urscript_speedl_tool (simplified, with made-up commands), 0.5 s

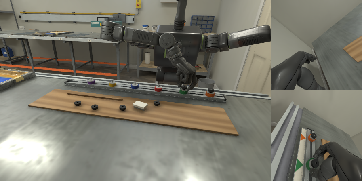R 238 289 681, 0 100 -1, 80 0 -59, 31, tips 15 24 125, 24 70 126, 7 70 126, -10 40 66, -21 39 60. L 563 4 580, 0 100 0, 20 0 98, 96, tips 15 12 123, 21 -106 124, 4 -106 125, -13 -107 122, -28 -104 102. Base. Camera 337, 1 42 91, 100 -2 0

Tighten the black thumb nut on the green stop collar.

right: speedl(in_tool([-0.001, -0.001, -0.001, 0.00, 0.00, 0.13]), a=5)
right: rq_move(216)
right: set_thumb([-0.002, 0.018, 0.000])
right: set_index([0.000, -0.021, 0.000])
right: set_middle([0.000, -0.019, 0.000])
right: set_ring([0.000, 0.000, 0.000])
right: set_little([0.000, 0.000, 0.000])
left: speedl(in_tool([0.000, 0.000, 0.000, 0.00, 0.00, 0.00]), a=5)
left: rq_move(0)
left: set_thumb([0.000, 0.000, 0.000])
left: set_index([0.000, 0.000, 0.000])
left: set_middle([0.000, 0.000, 0.000])
left: set_ring([0.000, 0.000, 0.000])
left: set_little([0.000, 0.000, 0.000])
set_base([0.000, 0.000, 0.000])
